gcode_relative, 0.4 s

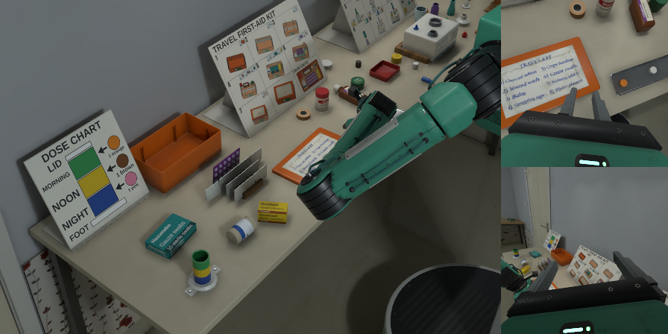R 501 -161 482, 66 75 -7, 73 -60 33, 110. L 457 125 65, 46 -20 -87, -40 -92 0, 31. Base. Camera -461 1435 1319, 54 -53 -65, -70 -71 -1

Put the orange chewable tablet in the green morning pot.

T1 G91 G1 X0.0 Y-0.7 Z-0.1
T2 G91 G1 X3.9 Y-88.7 Z-18.5 A-0.1 B0.4 C-9.8 S30.6
